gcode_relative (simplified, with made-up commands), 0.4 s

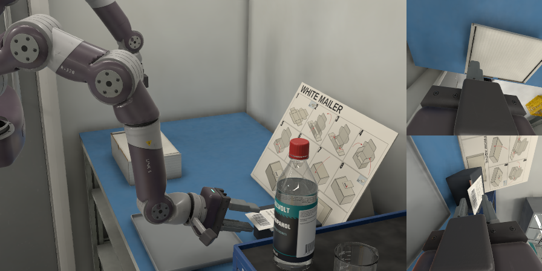R 585 -356 865, 95 1 -32, 32 -1 95, 36. L 483 265 919, 0 1 -100, 2 -100 -1, 0. Base. Camera 108 -1364 1494, 32 87 -37, 94 -35 -1

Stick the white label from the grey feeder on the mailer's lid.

T1 G91 G1 X3.2 Y0.9 Z-0.8 A0.1 B-0.9 C-0.1 S36.0
T2 G91 G1 X0.0 Y0.0 Z0.0 A0.0 B0.0 C0.0 S0.2
